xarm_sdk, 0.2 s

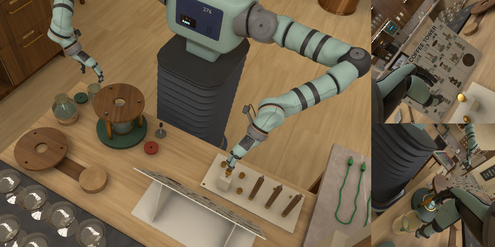R 355 -302 186, 0 1 -100, -4 100 1, 74, tips 12 -4 104, 18 82 105, 3 82 105. L 421 356 231, 0 0 -100, -98 21 0, 30, tips 10 -18 104, 17 -61 106, 3 -61 105. Base. Camera 1005 438 1115, -56 -26 -79, -51 85 8
right.set_servo_cartesian([355.1, -302.0, 185.8, 179.3, -0.1, -177.6])
right.set_gripper_position(777)
right.move_thumb(12.4, -3.9, 104.3)
right.move_index(17.6, 82.3, 105.1)
right.move_middle(3.1, 82.4, 105.3)
left.set_servo_cartesian([420.9, 356.4, 230.7, -180.0, -0.2, -102.3])
left.set_gripper_position(316)
left.move_thumb(10.4, -18.0, 104.2)
left.move_index(17.4, -60.5, 105.8)
left.move_middle(3.3, -60.7, 105.4)
base.move(0.0, 0.0, 0.0)

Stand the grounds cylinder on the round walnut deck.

right.set_servo_cartesian([353.8, -305.5, 144.3, 179.5, -0.1, -177.6])
right.set_gripper_position(773)
right.move_thumb(12.6, -3.8, 103.9)
right.move_index(18.1, 82.5, 105.2)
right.move_middle(3.1, 82.1, 105.4)
left.set_servo_cartesian([421.2, 356.4, 230.6, -180.0, -0.3, -102.4])
left.set_gripper_position(317)
left.move_thumb(10.5, -18.0, 104.2)
left.move_middle(4.1, -61.0, 106.0)
